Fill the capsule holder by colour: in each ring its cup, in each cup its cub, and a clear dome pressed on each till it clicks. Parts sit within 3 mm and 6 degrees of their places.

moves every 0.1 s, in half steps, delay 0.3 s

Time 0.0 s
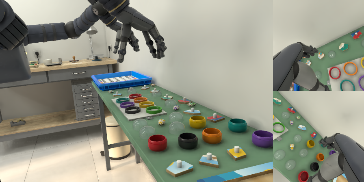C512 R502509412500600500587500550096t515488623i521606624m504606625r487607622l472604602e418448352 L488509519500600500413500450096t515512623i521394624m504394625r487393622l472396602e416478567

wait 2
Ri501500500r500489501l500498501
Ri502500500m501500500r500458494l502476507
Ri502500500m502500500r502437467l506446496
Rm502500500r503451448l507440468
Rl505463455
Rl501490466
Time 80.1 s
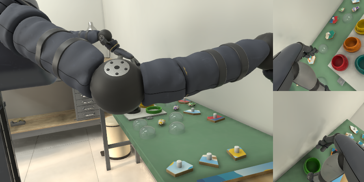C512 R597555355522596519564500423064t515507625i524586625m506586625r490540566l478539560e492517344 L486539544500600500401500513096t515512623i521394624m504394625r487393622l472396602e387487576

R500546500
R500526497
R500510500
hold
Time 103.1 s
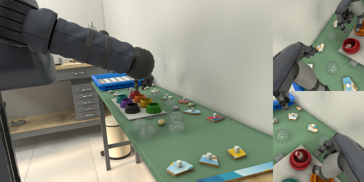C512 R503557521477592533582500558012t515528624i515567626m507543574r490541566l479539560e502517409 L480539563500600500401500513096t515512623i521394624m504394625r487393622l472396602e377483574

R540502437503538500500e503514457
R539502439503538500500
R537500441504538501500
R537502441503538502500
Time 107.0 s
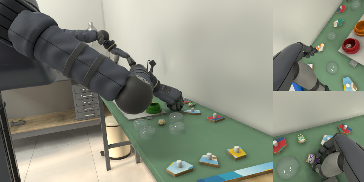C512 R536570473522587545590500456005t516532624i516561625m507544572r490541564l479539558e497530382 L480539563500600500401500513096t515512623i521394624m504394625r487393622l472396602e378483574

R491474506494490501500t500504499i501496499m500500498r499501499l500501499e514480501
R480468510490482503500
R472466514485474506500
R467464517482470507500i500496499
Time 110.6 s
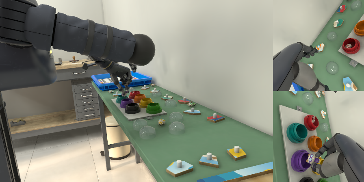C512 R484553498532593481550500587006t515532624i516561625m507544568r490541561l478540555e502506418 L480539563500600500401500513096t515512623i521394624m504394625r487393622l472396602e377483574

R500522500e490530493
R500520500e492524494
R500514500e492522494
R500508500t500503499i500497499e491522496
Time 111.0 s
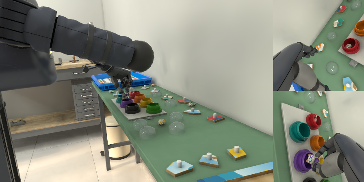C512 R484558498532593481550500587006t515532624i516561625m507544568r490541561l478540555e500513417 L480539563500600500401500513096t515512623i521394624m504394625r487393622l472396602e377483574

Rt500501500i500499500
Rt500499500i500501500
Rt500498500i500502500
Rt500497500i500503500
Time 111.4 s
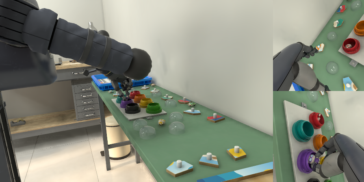C512 R484560498532593481550500586006t515531624i515561625m507544568r490541561l478540555e499517416 L480539563500600500401500513096t515512623i521394624m504394625r487393622l472396602e377483574

hold
Rt500499500m500500501r500500501l500500501
Rt500499500i499502500
Ri499502500m500500501
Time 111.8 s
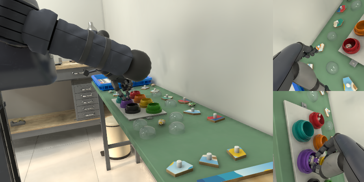C512 R484560498532593481550500586009t515529624i516563625m507544568r490541561l478540555e499517416 L480539563500600500401500513096t515512623i521394624m504394625r487393622l472396602e377483574

R500492500i499503500
R501486498t500498500
R500488500t500499500i500501500m500500502r500500501l501499501
R500496500r500500502l500500501
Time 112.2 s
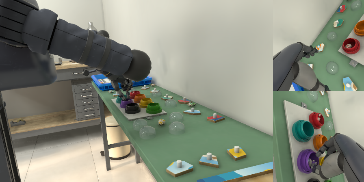C512 R484560498532593481550500587011t515529624i515565625m507544569r490541561l478540556e499516416 L480539563500600500401500513096t515512623i521394624m504394625r487393622l472396602e377483574

Ri500499500m500500502l500500502
Rm499500502r500500502
R501500498m499500502r500500502
R504496495500502500500m500500502l501500501
R506492489502506501500i500501500m500500502
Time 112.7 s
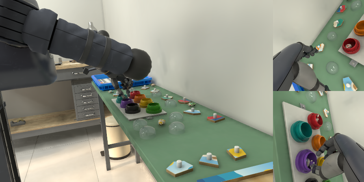C512 R484558498532593481550500587012t515528624i515566625m507543571r490541564l478540558e499516416 L480539563500600500401500513096t515512623i521394624m504394625r487393622l472396602e377483574

R511492478502516504500r500499501l501499501
R519494464504524505500
R527498455507530508500
R527500451507532508500i500499500
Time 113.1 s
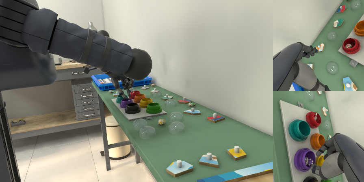C512 R486557495530593480555500584012t515528624i515567625m506543574r490541565l479540559e499516415 L480539563500600500401500513096t515512623i521394624m504394625r487393622l472396602e377483574

R529500449507534508500
R529500449507534508500e506512459
R530500447507534508500e507510458
R530500447508534506500e503512457
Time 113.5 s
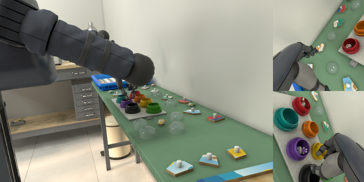C512 R491557485520596479573500568012t515528624i515567625m506543574r490540566l479539559e500520407 L480539563500600500401500513096t515512623i521394624m504394625r487393622l472396602e377483574

R529502449508534506500e500514457
R529500449509534504500
R527500448509536504500
R527500448509534504500
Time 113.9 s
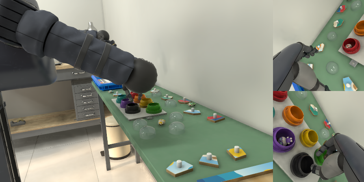C512 R497557474510598482588500548012t515528624i515566625m506543574r490540566l479539559e501522397 L480539563500600500401500513096t515512623i521394624m504394625r487393622l472396602e377483574

R530500447510534503500
R530502447509534502500
R527502448509534502500e495508456
R527500448510534500500e494506455
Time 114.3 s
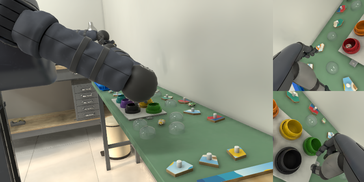C512 R502557463503599488597500524012t515528624i515566625m506543574r490540566l479539559e500526387 L480539563500600500401500513096t515512623i521394624m504394625r487393622l472396602e377483574

R527500448510534500500e495502454
R525502447510534500500e499492454
R528500446510534500500e503482452
R527500448511534498500e502482454
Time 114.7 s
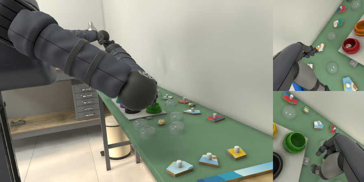C512 R508557452500600495600500498012t515528624i515566625m506543574r490540566l479539559e498527377 L480539563500600500401500513096t515512623i521394624m504394625r487393622l472396602e377483574

R526504449510534497500e495490456
R523510452508532496500e489500462
R517512465507524498500
R511512478504514498500
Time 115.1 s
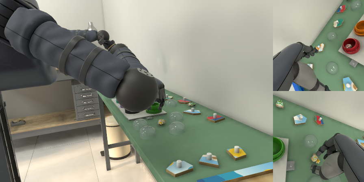C512 R514558441501600503596500473012t515528624i515566625m506543574r490540566l479539559e498524367 L480539563500600500401500513096t515512623i521394624m504394625r487393622l472396602e377483574

R506508489
R502502497500502500500
hold
hold
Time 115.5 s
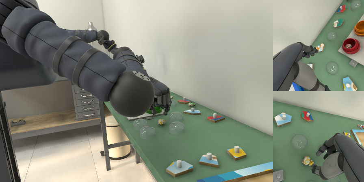C512 R517560435503600506592500461012t515528624i515566625m506543574r490540566l479539559e496525362 L480539563500600500401500513096t515512623i521394624m504394625r487393622l472396602e377483574

R499512502
R499524502
R499536502
R499542502
R500534500
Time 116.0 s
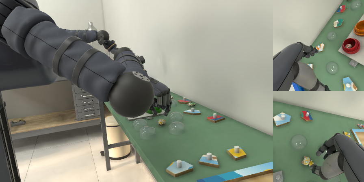C512 R517562435503600506592500461012t515528624i515566625m506543574r490540566l479539559e495526362 L480539563500600500401500513096t515512623i521394624m504394625r487393622l472396602e377483574

R498520499
hold
hold
Rt500504500i500496500
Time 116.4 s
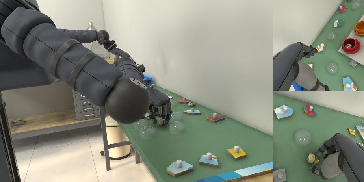C512 R516569435503600506592500461012t515528624i515566625m506543574r490540566l479539559e493529362 L480539563500600500401500513096t515512623i521394624m504394625r487393622l472396602e378483574

Ri500495500
Rt500504500i500494500
Rt500504500i501494500
Rt500504500
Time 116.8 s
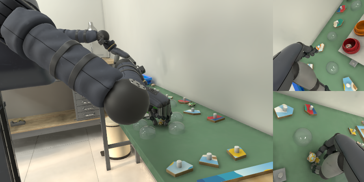C512 R517569435503600506592500461008t515530624i515564626m506543574r490540566l479539559e493529362 L480539563500600500401500513096t515512623i521394624m504394625r487393622l472396602e378483574

Rt500502499i501495498
Rt501504498i501493497m500500497r500500498l500500498
R500498500t501506499i501492498r500500497
R500492503499500502500t501507499m500500497r500500497l501500497
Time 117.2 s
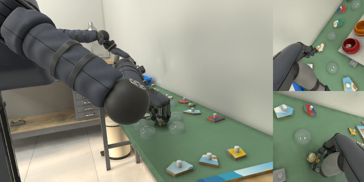C512 R517569435503600506592499461006t515532625i516562626m506543574r490540566l479539559e493529362 L480539563500600500401500513096t515512623i521394624m504394625r487393622l472396602e378483574

R500482507499496502500i500494499m500500497r500500497
R499474514496490502500m500500497l500501498
R495468526490482503500e524480528
R494464538485474504500m500500498r500501498l500501499
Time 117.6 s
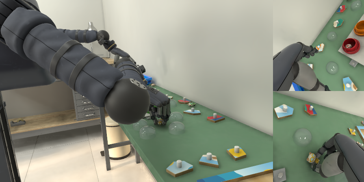C512 R516568436502600506593500462005t515531625i516560626m506544570r490540562l479539556e494528363 L480539563500600500401500513096t515512623i521394624m504394625r487393622l472396602e377483574

R493462545484468505500
R492462547482466504500
R491468548483466502500e529464552
R491476548483468502500e531450551
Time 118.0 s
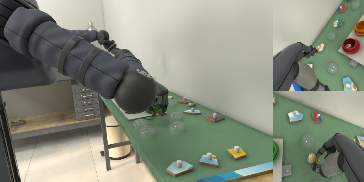C512 R515560443499600497598500479006t515531625i515560626m506544568r490541560l478540555e499524370 L480539563500600500401500513096t515512623i521394624m504394625r487393622l472396602e377483574

R491486548483468500500e533440550
R490494550483466500500e530434550
R489498547484466498500e521442551
R489498547482466497500e511460551
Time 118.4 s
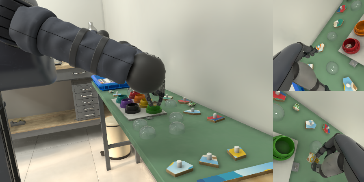C512 R513555453501599483600500504006t515531625i515560626m506544567r490541560l479540555e506514382 L480539563500600500401500513096t515512623i521394624m504394625r487393622l472396602e377483574

R489498547484466495500e504476551
R489498547484466495500
R489498547485466494500
R489498547486466492500
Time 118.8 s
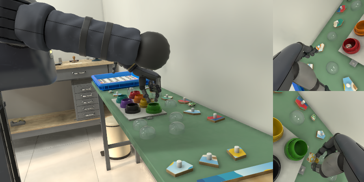C512 R512555463509595471596500529006t515531625i515560626m506544567r490541560l479540555e509504393 L480539563500600500401500513096t515512623i521394624m504394625r487393622l472396602e377483574

R488498546484466491500
R488498546484466491500
R488498546487466490500
R486500545488468489500
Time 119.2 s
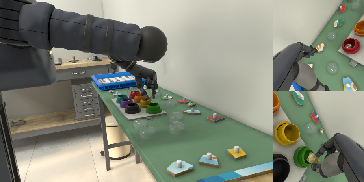C512 R510554473522590464585500552006t515531625i515560626m506544567r490541560l479540555e509501403 L480539563500600500401500513096t515512623i521394624m504394625r487393622l472396602e377483574

R486500545488468489500
R489498544488466486500
R489498542490466487500
R488500539491470488500
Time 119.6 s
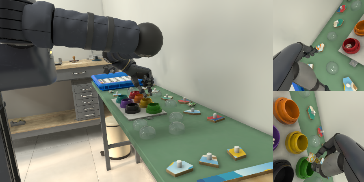C512 R508554483538584462570500571006t515531625i515560626m506544567r490541560l479540555e507498412 L480539563500600500401500513096t515512623i521394624m504394625r487393622l472396602e377483574

R493500530494478491500e492502517
R496500519498486493500e495510506
R497500508500492497500e497512500
Re500502500
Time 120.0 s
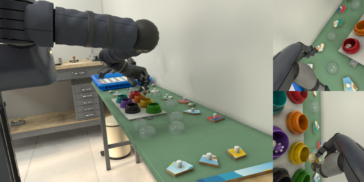C512 R507553491553578466553501585006t515531625i515560626m506544567r490541560l479540555e505496417 L480539563500600500401500513096t515512623i521394624m504394625r487393622l472396602e377483574

hold
hold
R500504500
R501512498
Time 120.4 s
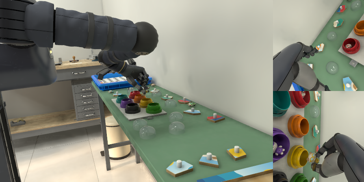C512 R506553492556577468550500587006t515531625i515560626m506544567r490541560l479540555e505497417 L480539563500600500401500513096t515512623i521394624m504394625r487393622l472396602e377483574

R501520498e497518498
R503524500e494532495
R503524500e494532495
R501520498e495528494
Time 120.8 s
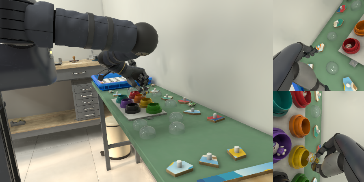C512 R507556492555577468550500587006t515531625i515560626m506544567r490541560l479540555e505499417 L480539563500600500401500513096t515512623i521394624m504394625r487393622l472396602e377483574

R498514499
R500508500t501505499i501496499
Rt500502500i500499500
Rt500499500i500501500
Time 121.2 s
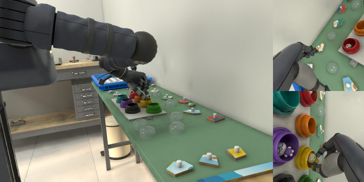C512 R507560492555577468550500587006t515531625i515560626m506544567r490541560l479540555e504505416 L480539563500600500401500513096t515512623i521394624m504394625r487393622l472396602e377483574

Rt500498500i500502500
Rt500497500i500503500
Rt500496500i499504500
Ri499505499m500500502r500500502l500500502
